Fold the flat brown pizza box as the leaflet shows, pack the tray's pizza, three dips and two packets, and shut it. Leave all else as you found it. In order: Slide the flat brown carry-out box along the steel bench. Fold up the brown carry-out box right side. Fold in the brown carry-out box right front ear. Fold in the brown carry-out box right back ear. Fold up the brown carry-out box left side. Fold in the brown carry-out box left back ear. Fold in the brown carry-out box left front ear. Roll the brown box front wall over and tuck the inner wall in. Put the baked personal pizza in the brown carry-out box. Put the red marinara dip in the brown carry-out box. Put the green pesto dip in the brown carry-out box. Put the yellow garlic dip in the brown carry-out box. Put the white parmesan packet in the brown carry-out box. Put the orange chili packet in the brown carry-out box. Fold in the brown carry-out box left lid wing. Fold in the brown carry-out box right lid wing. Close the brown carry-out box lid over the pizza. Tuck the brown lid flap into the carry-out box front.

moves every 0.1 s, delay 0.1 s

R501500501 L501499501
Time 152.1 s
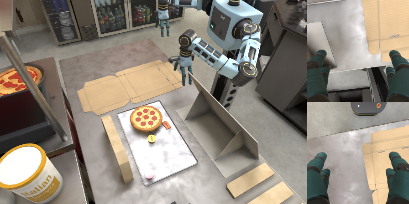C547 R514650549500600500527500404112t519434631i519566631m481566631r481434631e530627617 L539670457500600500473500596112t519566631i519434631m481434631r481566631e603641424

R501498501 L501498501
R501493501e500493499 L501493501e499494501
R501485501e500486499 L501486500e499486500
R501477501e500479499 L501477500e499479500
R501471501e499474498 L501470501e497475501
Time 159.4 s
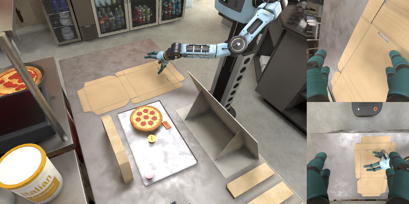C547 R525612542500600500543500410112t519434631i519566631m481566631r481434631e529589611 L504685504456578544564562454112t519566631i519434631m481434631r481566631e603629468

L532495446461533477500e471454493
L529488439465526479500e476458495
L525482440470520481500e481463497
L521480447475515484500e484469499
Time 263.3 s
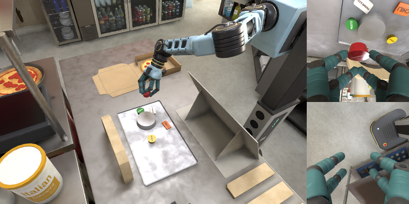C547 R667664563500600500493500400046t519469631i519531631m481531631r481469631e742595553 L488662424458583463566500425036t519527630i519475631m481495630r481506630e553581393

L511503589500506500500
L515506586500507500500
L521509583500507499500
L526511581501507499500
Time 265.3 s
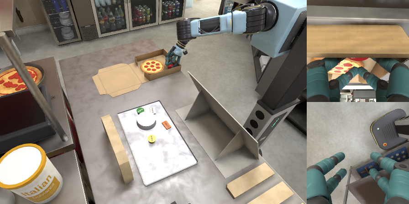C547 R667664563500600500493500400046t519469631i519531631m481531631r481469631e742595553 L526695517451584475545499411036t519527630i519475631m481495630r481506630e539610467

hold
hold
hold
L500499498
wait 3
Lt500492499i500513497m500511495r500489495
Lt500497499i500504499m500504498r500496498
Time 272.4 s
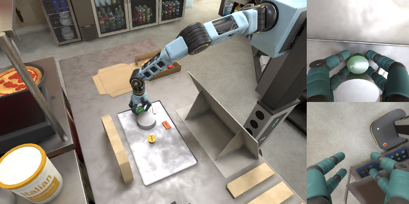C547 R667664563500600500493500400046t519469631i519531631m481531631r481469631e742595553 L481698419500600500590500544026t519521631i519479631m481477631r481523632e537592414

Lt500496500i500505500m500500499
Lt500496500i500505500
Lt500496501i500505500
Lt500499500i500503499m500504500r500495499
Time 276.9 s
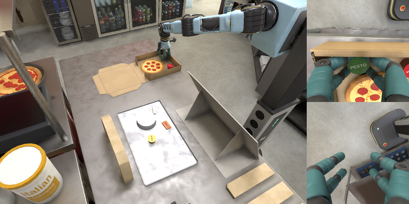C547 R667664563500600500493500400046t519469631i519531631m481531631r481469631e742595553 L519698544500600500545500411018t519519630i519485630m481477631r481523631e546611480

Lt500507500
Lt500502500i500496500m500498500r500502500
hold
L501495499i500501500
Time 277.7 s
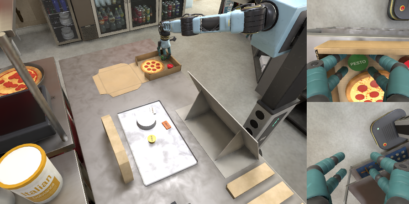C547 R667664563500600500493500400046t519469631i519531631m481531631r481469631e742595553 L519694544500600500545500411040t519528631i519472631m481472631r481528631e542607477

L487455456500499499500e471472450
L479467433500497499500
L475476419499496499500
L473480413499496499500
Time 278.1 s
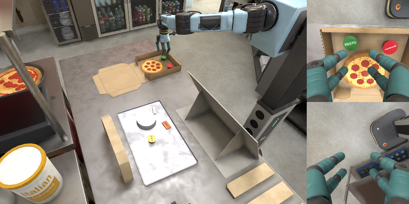C547 R667664563500600500493500400046t519469631i519531631m481531631r481469631e742595553 L514680531499600501546501411039t519528631i519472631m481472631r481528631e533599457

L473481412499496499500
L473482412499496499500
L473482412499496499500
L474483412499496499500
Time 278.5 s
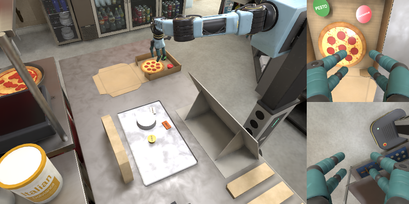C547 R667664563500600500493500400046t519469631i519531631m481531631r481469631e742595553 L504674503499600501550501413039t519528631i519472631m481472631r481528631e532593432

L476484411499496499500
L478486410499496499500
L481487410499496500500
L484490410499496500500e527486452
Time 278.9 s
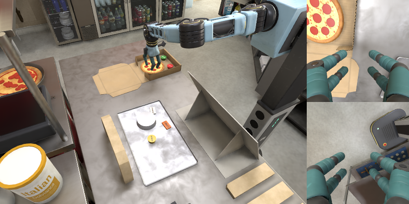C547 R667664563500600500493500400046t519469631i519531631m481531631r481469631e742595553 L495669474500600500554500416039t519528631i519472631m481472631r481528631e538588413

L487492409499496500500e529488457
L490495408500496500500e529489462
L494498408500496500500e529491466
L497500408499496500500e527494471
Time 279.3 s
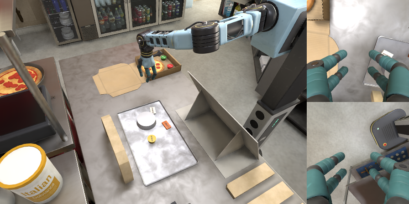C547 R667664563500600500493500400046t519469631i519531631m481531631r481469631e742595553 L489667444500600500557500418039t519528631i519472631m481472631r481528631e547584399

L500503409499496500500
L504508411
L507512413499497500500
L513518415499496500500
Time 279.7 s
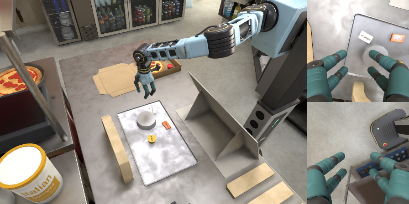C547 R667664563500600500493500400046t519469631i519531631m481531631r481469631e742595553 L488669415500600500561500420039t519528631i519472631m481472631r481528631e555583391

L517523417499496500500
L522528419499496501500
L525531420499496501500
L523527434
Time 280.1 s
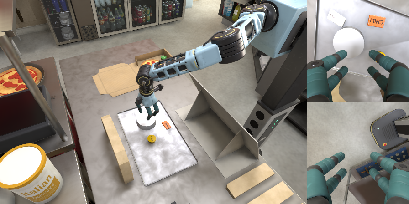C547 R667664563500600500493500400046t519469631i519531631m481531631r481469631e742595553 L492675391501600500563500423039t519528631i519472631m481472631r481528631e559585388

L515517459
hold
hold
hold
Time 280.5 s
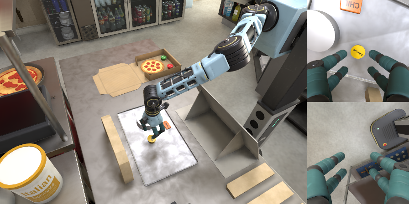C547 R667664563500600500493500400046t519469631i519531631m481531631r481469631e742595553 L497682374500600500565500424039t519528631i519472631m481472631r481528631e562589386

L501499500
L501502500t500503500i500497500m500497500r500503500
L500514499
L499527499
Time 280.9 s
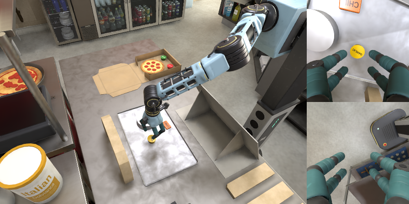C547 R667664563500600500493500400046t519469631i519531631m481531631r481469631e742595553 L497683374500600500565500424040t519528631i519472631m481472631r481528631e562589386

L499534500r500501500
L500534500
L500527500500500500500
L501519500e496519506
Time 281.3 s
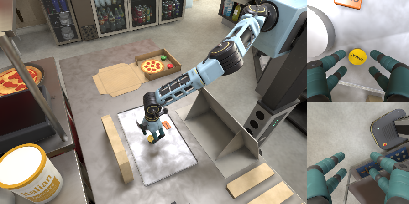C547 R667664563500600500493500400046t519469631i519531631m481531631r481469631e742595553 L496693374500600500565500424045t519530631i519470631m481470631r481530631e559596388

L501511500e500512504
Le501508501
hold
hold
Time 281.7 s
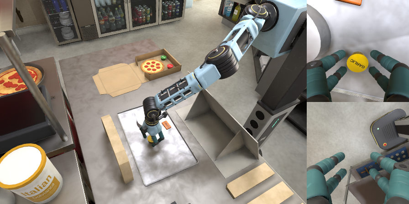C547 R667664563500600500493500400046t519469631i519531631m481531631r481469631e742595553 L496698374500600500566500424045t519530631i519470631m481470631r481530631e558601390

hold
Lt500495500i500505500m500505500r500495500
hold
Lt500495500i500505500r500495500
Lt500495500i500505500m500505500r500495500
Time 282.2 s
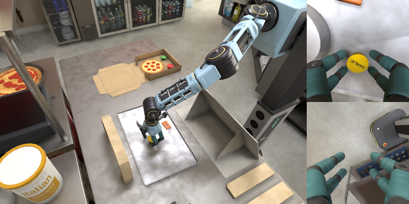C547 R667664563500600500493500400046t519469631i519531631m481531631r481469631e742595553 L496698374500600500566500424037t519526631i519473631m481473631r481527631e559601390

Lt500495500i500505500m500505500r500495500
Lt500495500i500505500r500495500
Lt500495500i500505500m500504500r500495500
Lt500495500i500505500m500504500r500495500
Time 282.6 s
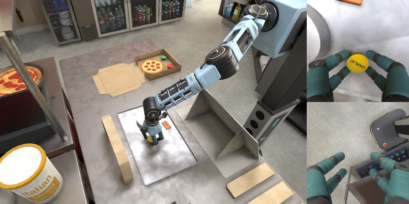C547 R667664563500600500493500400046t519469631i519531631m481531631r481469631e742595553 L496698374500600500566500424027t519521631i519478631m481478631r481522631e559601390

Lt500495500i500505500m500500501r500495500
Lt500498499i500504499m500504499r500496499
Lt500494497i500511496m500512496r500489496
Lt500489495i500518492m500520492r500482492
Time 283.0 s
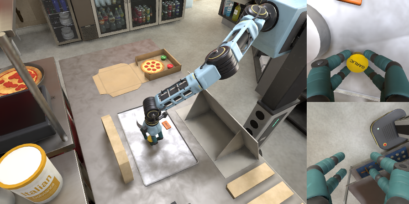C547 R667664563500600500493500400046t519469631i519531631m481531631r481469631e742595553 L496698374500600500566500424022t519518631i519480632m481478631r481520631e559601390

L501498500t500488495i500520492m500520492r500481492
L501492500i500518493
L502482500
L501465502
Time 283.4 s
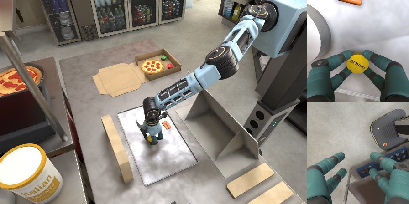C547 R667664563500600500493500400046t519469631i519531631m481531631r481469631e742595553 L496697374500600500566500424018t519516630i519483630m481481630r481518630e559600389

L499450507
L493446526500501500500
L487450547500502500500
L482458565500503500500
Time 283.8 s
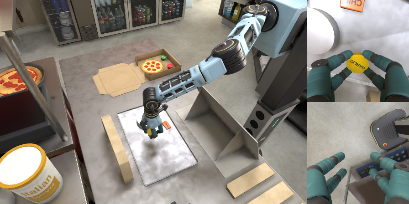C547 R667664563500600500493500400046t519469631i519531631m481531631r481469631e742595553 L495684376500600500566500424018t519516630i519483630m481481630r481518630e562591386

L480464576501504500500
L482471582501504499500
L487477585501504499500
L492483587501504500500
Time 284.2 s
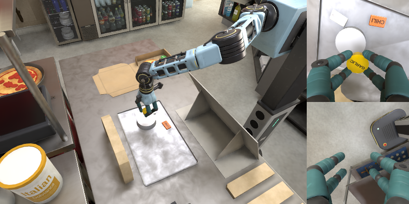C547 R667664563500600500493500400046t519469631i519531631m481531631r481469631e742595553 L489671402500600499562499422018t519516630i519483630m481481630r481518630e556583390

L497487588500504500500
L501492589501504500500
L505495590501504500500
L508499590501504500500
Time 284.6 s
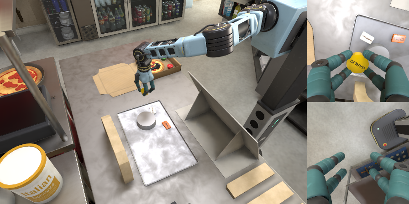C547 R667664563500600500493500400046t519469631i519531631m481531631r481469631e742595553 L488667432500600499559499419018t519516630i519483630m481481630r481518630e548583398

L512501589501504500500
L516504586501504500500
L520506584501504500500
L524509582501504500500
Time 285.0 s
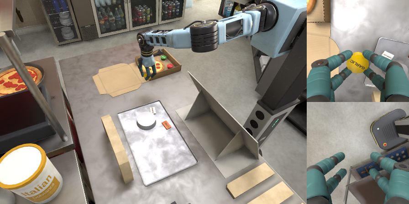C547 R667664563500600500493500400046t519469631i519531631m481531631r481469631e742595553 L491667457500600499555499417018t519516630i519483630m481481630r481518630e541585406

L527511580501504501500
L531514578501504501500
L534515577501504501500t499491497e482513552
L536516576501504500500e486515557
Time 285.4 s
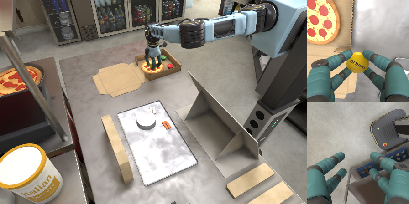C547 R667664563500600500493500400046t519469631i519531631m481531631r481469631e742595553 L501672487500600499551499414018t519516630i519483630m481481630r481518630e533592425

L536516575501504500500e490515559
L537517574500503500500e495517562
L537518574501503500500e500517564
L536520571501503500500e505517566
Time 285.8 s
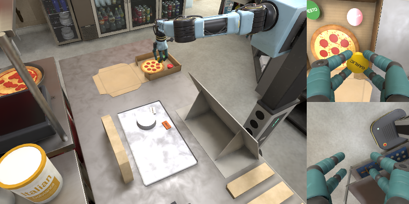C547 R667664563500600500493500400046t519469631i519531631m481531631r481469631e742595553 L512677509500600499548499412018t519516630i519483630m481481630r481518630e531595440

L532524564501503501500
L523534544501503501500
L513542523
L505543507
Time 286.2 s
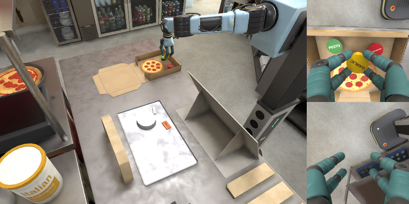C547 R667664563500600500493500400046t519469631i519531631m481531631r481469631e742595553 L523685530500600499545499411018t519516630i519483630m481481630r481518630e534601460

L501536500
L500522498
L500511498
hold
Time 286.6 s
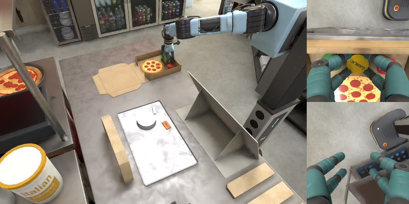C547 R667664563500600500493500400046t519469631i519531631m481531631r481469631e742595553 L524698532500600500544499410018t519516630i519483630m481481630r481518630e537608466

hold
hold
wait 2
L500499498
hold
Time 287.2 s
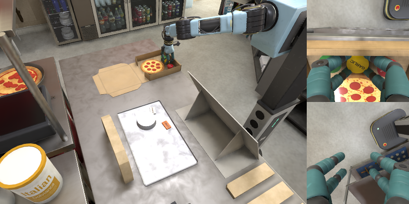C547 R667664563500600500493500400046t519469631i519531631m481531631r481469631e742595553 L524699532500600500544500410018t519516630i519483630m481481630r481518630e537608465

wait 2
Lt499493498i501513495m501514495r501486495
Lt500498500i500505499m500505499r500495499
Lt500501500i500499500m500499500r500501500
Lt500503500i500497500m500497500r500503500
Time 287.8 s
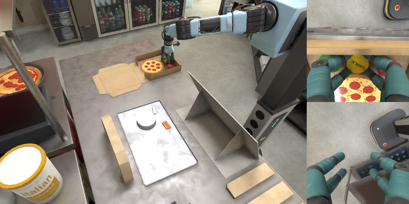C547 R667664563500600500493500400046t519469631i519531631m481531631r481469631e742595553 L524698532500600500544500410019t519517630i519482630m481481630r481518631e537608465

Lt500505500i500495500m500495500r500505500
Lt500507500i500494500m500494500r500506500
Lt500507500i500494500m500494500r500506500
Lt500504500i500496500m500498500r500503500
